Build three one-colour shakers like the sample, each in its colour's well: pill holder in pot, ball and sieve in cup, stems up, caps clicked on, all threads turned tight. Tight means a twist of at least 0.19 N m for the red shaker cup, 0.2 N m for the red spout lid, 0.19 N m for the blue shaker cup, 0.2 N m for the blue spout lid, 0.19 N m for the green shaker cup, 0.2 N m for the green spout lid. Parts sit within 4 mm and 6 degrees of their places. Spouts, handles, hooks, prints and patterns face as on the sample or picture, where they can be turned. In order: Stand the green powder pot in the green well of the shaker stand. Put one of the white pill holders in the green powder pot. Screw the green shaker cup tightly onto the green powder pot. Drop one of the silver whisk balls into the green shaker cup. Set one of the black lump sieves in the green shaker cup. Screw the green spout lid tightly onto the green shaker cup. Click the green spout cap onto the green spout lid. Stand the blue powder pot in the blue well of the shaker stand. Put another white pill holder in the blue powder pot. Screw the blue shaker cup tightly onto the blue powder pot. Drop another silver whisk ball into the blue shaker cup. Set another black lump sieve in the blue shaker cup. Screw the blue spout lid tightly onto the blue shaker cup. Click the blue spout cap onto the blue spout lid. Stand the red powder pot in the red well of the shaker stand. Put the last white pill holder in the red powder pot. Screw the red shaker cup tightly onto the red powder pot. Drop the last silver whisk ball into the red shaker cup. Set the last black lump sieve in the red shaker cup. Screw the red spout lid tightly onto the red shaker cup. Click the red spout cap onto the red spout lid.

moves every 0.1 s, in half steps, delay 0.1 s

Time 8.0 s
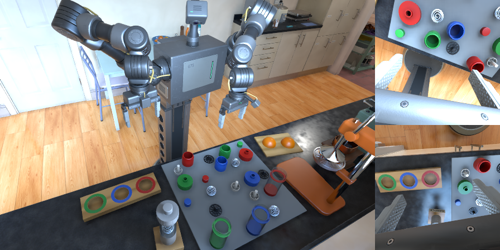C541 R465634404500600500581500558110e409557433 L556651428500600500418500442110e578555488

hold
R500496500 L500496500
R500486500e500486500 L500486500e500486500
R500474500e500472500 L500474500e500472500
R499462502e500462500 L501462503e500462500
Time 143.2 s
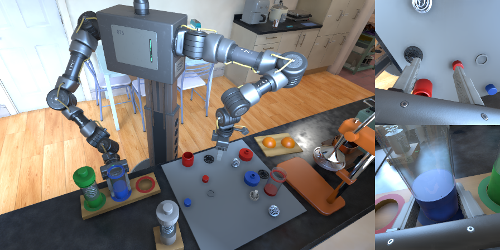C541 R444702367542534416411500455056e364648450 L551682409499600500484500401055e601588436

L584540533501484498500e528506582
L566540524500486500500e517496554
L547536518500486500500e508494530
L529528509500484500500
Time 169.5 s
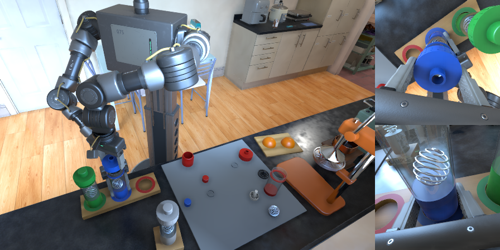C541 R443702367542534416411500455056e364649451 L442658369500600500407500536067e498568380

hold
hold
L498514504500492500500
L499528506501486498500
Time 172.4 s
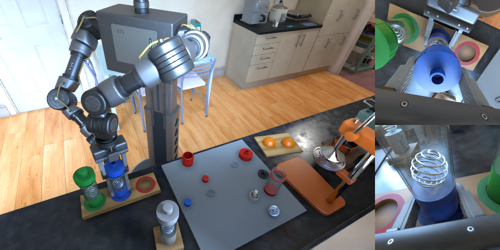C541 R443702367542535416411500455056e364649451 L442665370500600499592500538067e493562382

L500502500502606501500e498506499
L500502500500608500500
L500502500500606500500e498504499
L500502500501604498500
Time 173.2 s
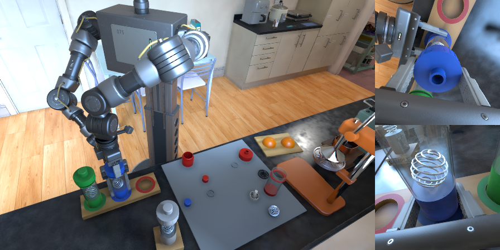C541 R443702367542535416411500455056e364649451 L442665370500600500539500408067e493562382

L500502500500602500500e498504499
L500502500500588500500
L500502500500574500500
L500502500500556500500e498504499
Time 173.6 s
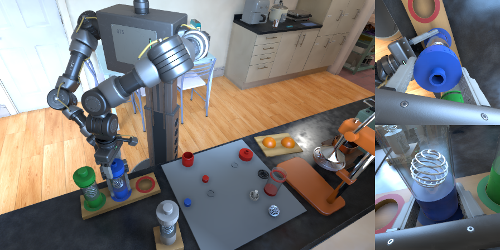C541 R443702367542535416411500455056e364649451 L442666370500600500471500404067e493561383

L500502500500540500500e504514495
L500502500500532500500
L500502500500532500500
L500502500500534500500
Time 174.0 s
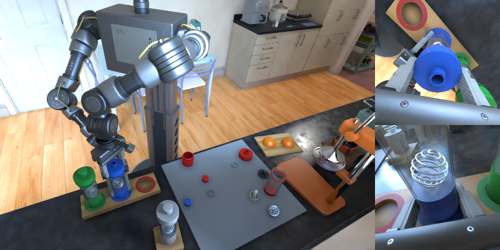C541 R443702367542535416410500456056e364649451 L442666370500600500444500417067e493562382

L500502500500534500500
L500502500500534500500e498506499
L500502500500532500500e506512496
L500502500500524500500
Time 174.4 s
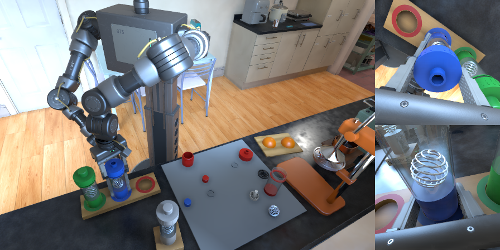C541 R443702367541535415410500457056e364649451 L442666370500600500426500433067e493563382

R500500500500498500500 L500500500500496500500e497498501
hold
hold
hold
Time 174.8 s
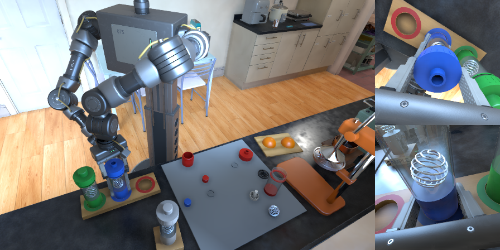C541 R443702367541535415410500457056e364649451 L442666370500600500426500433067e493562382

hold
L500500500500508500500
L500500500500514500500
L500500500500512500500
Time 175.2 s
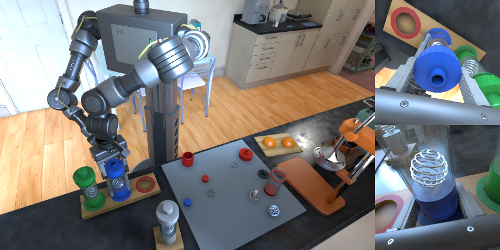C541 R443702367540535415409500458056e364649451 L442666370500600500424500435067e493562382

hold
hold
L499500502500506500510
hold
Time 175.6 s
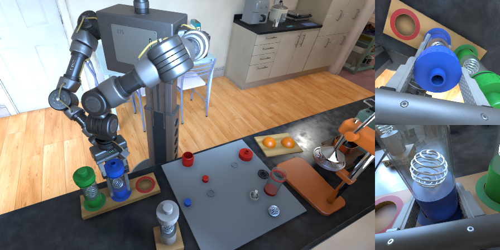C541 R443702367538535414409500459056e365649452 L442666370500600500423500436067e493562382

hold
hold
L500498500
L502486501500492500500
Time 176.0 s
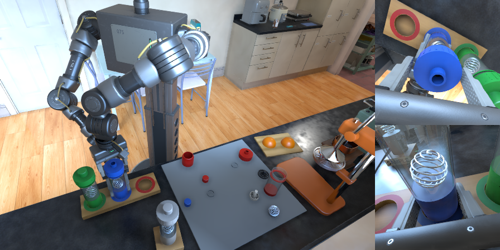C541 R443702367541535415410500457056e364649451 L442666370500600500422500438077e493562382

L502472501500482500500
L500456500500478500500
L503448499501478498500
L514454498500478500500
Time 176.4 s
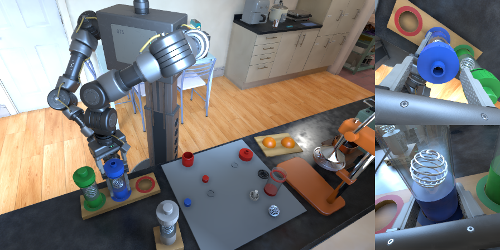C541 R443702367541535415410500457056e364649451 L442657370500600500431500427077e495557383

L529472498500478500466
L551494495500478500500
L572512492500478500500
L588526491500476500500
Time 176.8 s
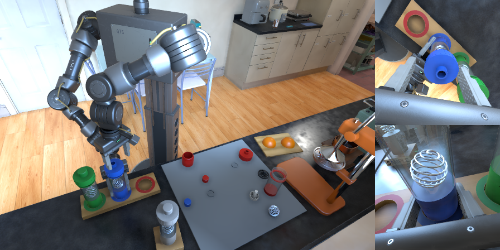C541 R443702367541535415410500457056e364649451 L452655369500600499444499417055e505556382

L595538491501478498500
L597546490501478498500
L595548491500478500500
L592552492500478500500e587550499
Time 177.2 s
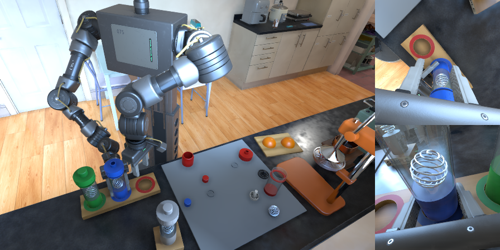C541 R443702367541535415410500457056e364649451 L472664366500600500459500409043e523562381

L590556491500478500500e581552502
L588558491500478500500e576556507
L587560492500478500500e578560512
L586564492500478500500e570558515
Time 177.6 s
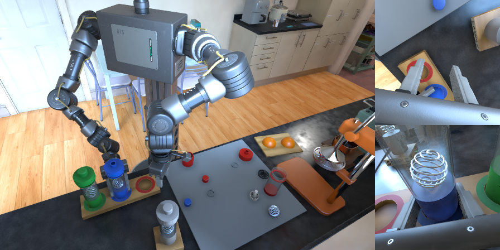C541 R443702367541535415410500457056e364649451 L491676364500600500475500403043e540574382

L579566491500478500500e567562518
L574570493500476500500e555562519
L564568495500476500500
L548560496498478499500
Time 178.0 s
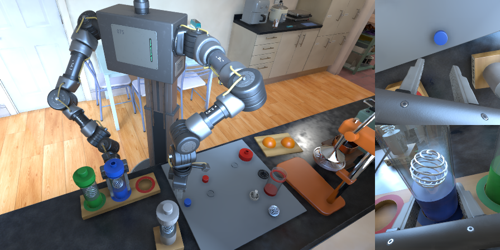C541 R443702367541535415410500457056e364649451 L507691362500600501492501400043e552586385

L532552497498478499500
L516540499500478500500
L506526501500480500500
L500512500500488500500
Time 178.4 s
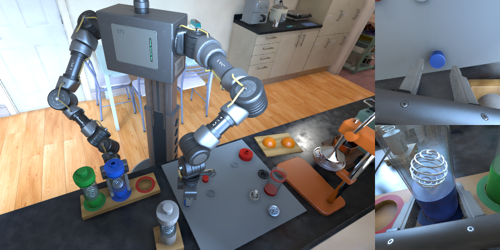C541 R443702367541535415410500457056e364649451 L512700362500600500508500400043e553592387

hold
hold
hold
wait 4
L497510501
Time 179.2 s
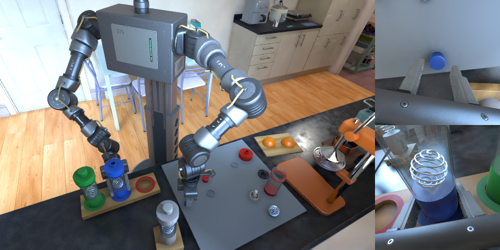C541 R443702367541535415410500457056e364649451 L512700362500600500509500400043e553592387

L497520501
L499528502
L499528502
L500522500
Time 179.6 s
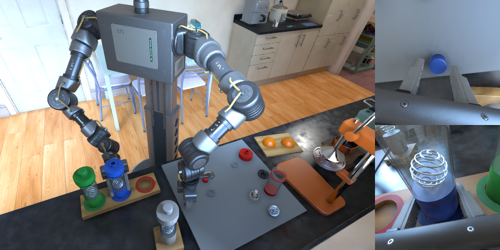C541 R443702367541535415410500457056e364649451 L511705362500600500509501400043e552596386

L500516500
L500508500
hold
hold
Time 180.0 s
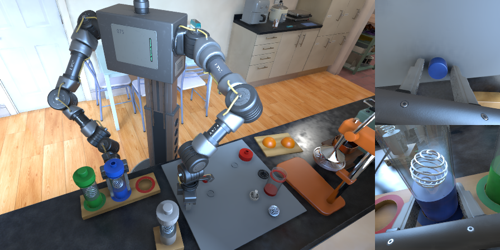C541 R443702367541535415410500457056e364649451 L511708362500600500509500400043e551597386

L500500500498500499477
hold
hold
hold
hold
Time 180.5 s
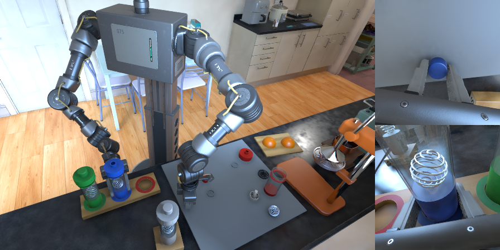C541 R443702367541535415410500457056e364649451 L512708362500600500509500400029e551597386

hold
L500490500
L499476502500500500490
L493454501500492500500
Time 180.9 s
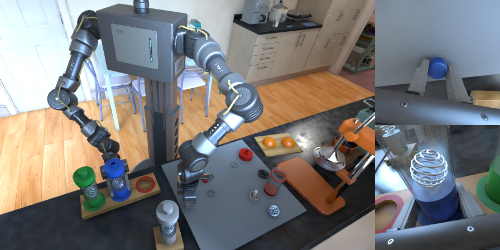C541 R443702367541535415410500457056e364649451 L511705362500600499509499400028e552596386

L481430502502480501500
L465412504502472501500
L446408506501470498500e481448489
L430410507501470498500e463450480
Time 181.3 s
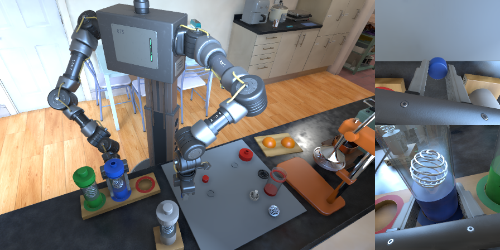C541 R443702367540535415410500457056e364649451 L505689363500600500527500404028e552587385

L421416507501470498500e452456480
L414424508500468500500e443458480
L410430509500468500500e434462480
L405434509500468500500e423456481
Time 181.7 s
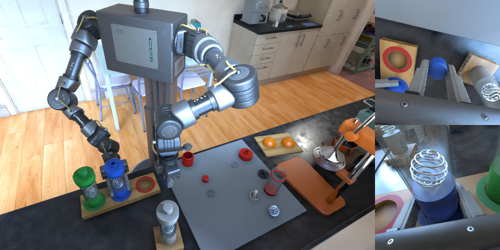C541 R443702367541535415410500457056e364649451 L487672365500600499548499412028e540578381

L405440510503470499500e416448485
L400442511502470501500e409442491
L400448511500470500500e407448496
L401452509500470500500e410462500
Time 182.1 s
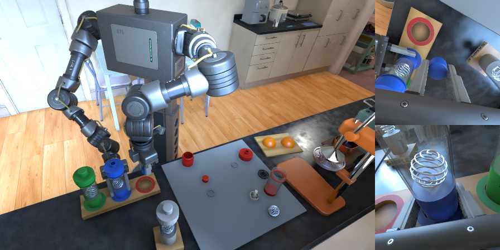C541 R443702367541535415410500457056e364649451 L466659367500600500567500425028e521566379

L401458509500468500500e408474503
L410468509500468500500e414472508
L424482506500470500500e427480510
L442492506499470502500e446494508
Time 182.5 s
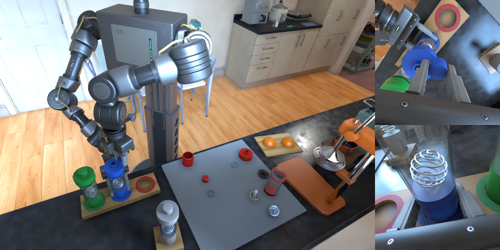C541 R443702367541535415410500457056e364649451 L447653369500600500582500443028e503561381

L465502504499470502500
L484506501500476500500
L496506500
L500504500
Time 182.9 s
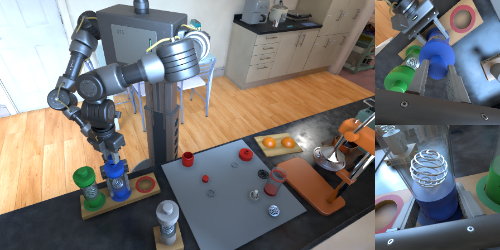C541 R443702367541535415410500457056e364649451 L442653370500600500590500457028e498562381

L500502500
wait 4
L502502501
hold
hold
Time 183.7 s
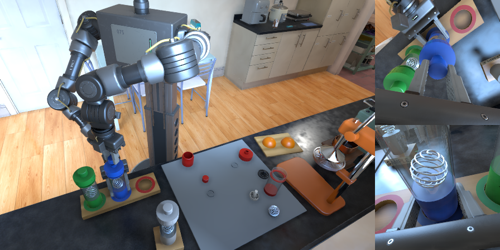C541 R443702367541535415410500457056e364649451 L442654370500600500590500457028e498563381

hold
L498504499
L496508498
L498508499
L500508500
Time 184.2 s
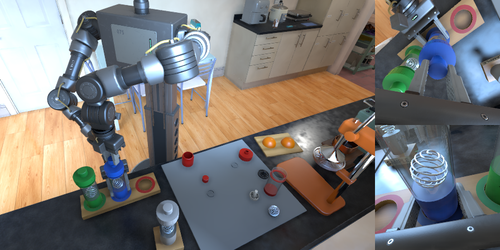C541 R443702367541535415410500457056e364649451 L442655369500600500590500457028e498564381

L500508500
L500510500
hold
hold
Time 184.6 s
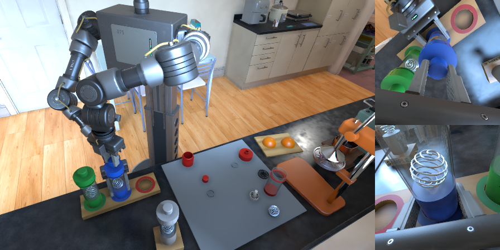C541 R443702367541535415410500457056e364649451 L442657369500600500590500457028e497565381

hold
L500508500
L500516500500500500510
L500514500
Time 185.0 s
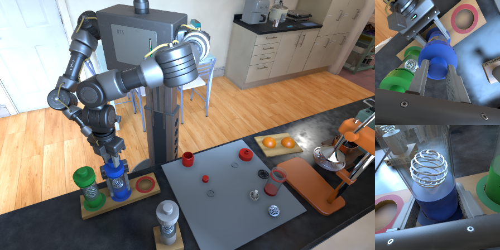C541 R443702367540535415410500457056e364649451 L442659369500600500590500457028e497566381

hold
hold
L500498500
L500486500
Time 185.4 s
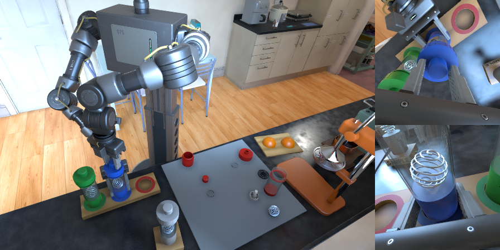C541 R443702367541535415410500457056e364649451 L442659369500600500590500457038e497566381

L500474500
L500474500
L502484501
L500492500
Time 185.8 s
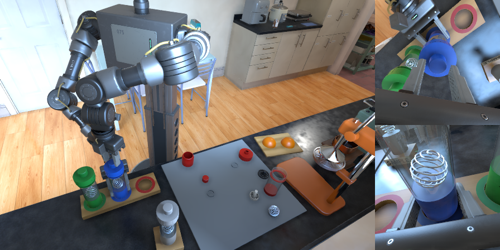C541 R443702367541535415410500457056e364649451 L442655369500600500590500457038e498564381

hold
hold
L500500500500500500474
hold
hold
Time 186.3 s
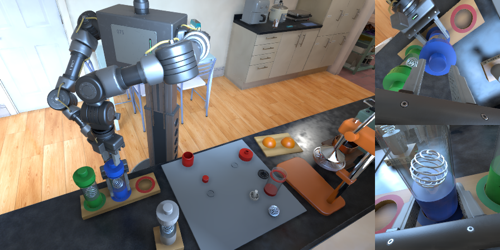C541 R443702367541535415410500457056e364649451 L442654369500600500590500457038e498563381

hold
hold
hold
hold
L502506501
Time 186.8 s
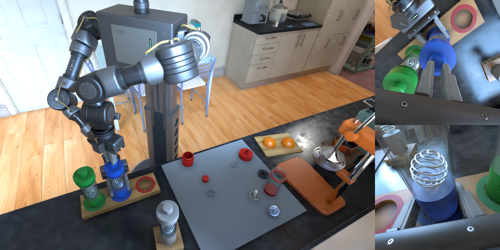C541 R443702367541535415410500457056e364649451 L442654369500600500590500457012e498563381

L502512501
L500514500
L500518500
L500524500
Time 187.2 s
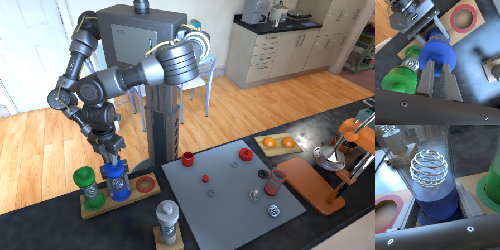C541 R443702367541535415410500457056e364649451 L442655369500600500590500457012e498564381

L500528500
L500528500500500500500
hold
hold
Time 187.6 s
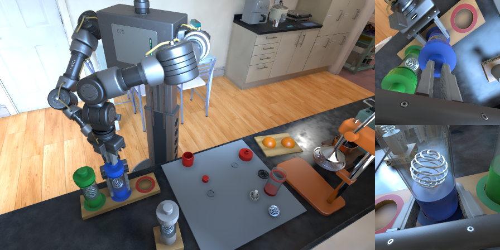C541 R443702367541535415410500457056e364649451 L442656369500600499590500457012e498564381

L500516500
L500506500503498499500
L502494501500490500500
L508484506500482500540
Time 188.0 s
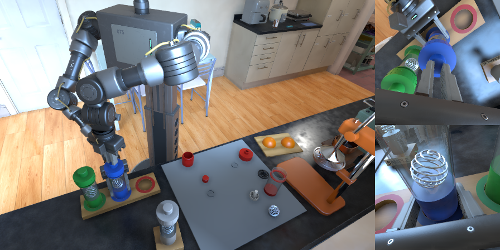C541 R443702367541535415410500457056e364649451 L442655370500600500592500460012e498564381

L524478516500476500540e529478500
L542484528500476500540e541470502
R502498501499500502500 L563500545500476500540e563480498
L580514555500476500529e575500495
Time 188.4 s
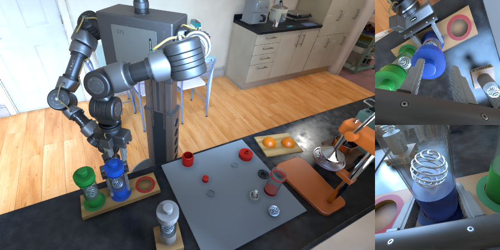C541 R443702367540535415410500457056e364649451 L450653375500600499597500476057e507560381

L587524559500476500500e580514495
R500500500 L587530560502476501500e576520498
R500500500501500498500 L585536560503476499500
L583538559501476498500
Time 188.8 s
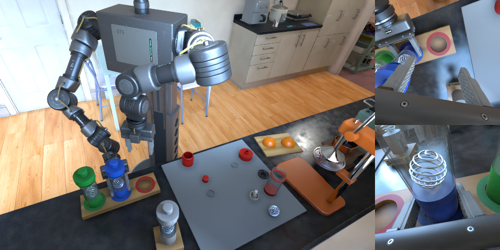C541 R443702367541535416410500457056e364649451 L469659388500600500600500494071e523564380

L581540558500476500500
L583544559500476500500
L583548559501476498500
L579550557501476498500e556542508
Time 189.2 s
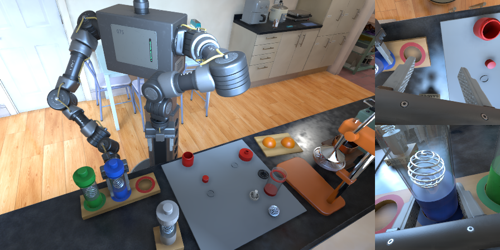C541 R443702367541535416410500457056e364649451 L486668400500600499599500512071e537572381

L576552555500476500500
L575554553500476500500
L571556551500476500500
L563558545500478500500
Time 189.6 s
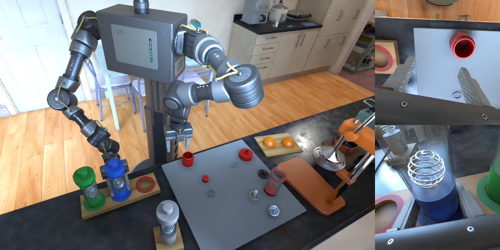C541 R443702367541535416410500457056e364649451 L502680411500600499595500530071e550584385

L550554535500478500500
L536548526501476498500
L520536514500476500500
L508526506500478500500
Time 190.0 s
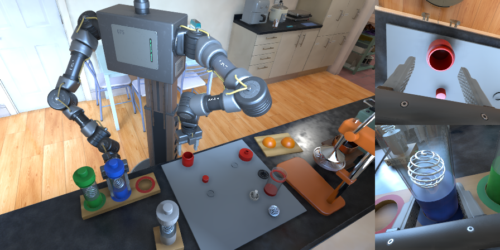C541 R443702367541535416410500457056e364649451 L511690417500600500589500546071e558593389

L503514504500486500500
hold
hold
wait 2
L499514497
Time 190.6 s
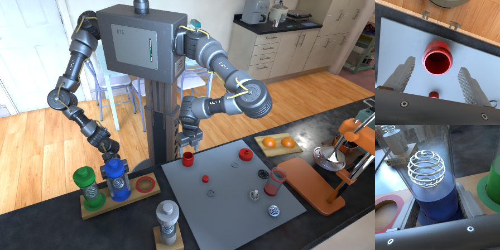C541 R443702367541535416410500457056e364649451 L511692417500600500586500552071e559595390

L499528497
L500536500
L500536500
L500530500
